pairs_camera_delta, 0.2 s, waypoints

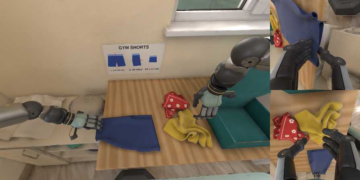R 301 95 530, -1 66 75, 7 75 -65, 39, tips 0 -29 145, 23 28 147, 0 28 147, -23 28 147. L -210 208 635, 71 43 56, -70 51 50, 9, tips 0 13 145, 23 -14 147, 0 -13 147, -23 -13 147. Base. Camera 625, 0 -66 -75

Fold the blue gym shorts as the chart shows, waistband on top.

R: position x=+0 y=+0 z=+0 grip=+1 thumb thumb_x=+0 thumb_y=+0 thumb_z=+0 index index_x=+0 index_y=+0 index_z=+0 middle middle_x=+0 middle_y=+0 middle_z=+0 ring ring_x=+0 ring_y=+0 ring_z=+0 | L: position x=+0 y=+0 z=+0 grip=-9 thumb thumb_x=+0 thumb_y=-18 thumb_z=-8 index index_x=+0 index_y=+9 index_z=-4 middle middle_x=+0 middle_y=+10 middle_z=-4 ring ring_x=+0 ring_y=+9 ring_z=-4 | base forward=+0 left=+0 turn_left=+0.0
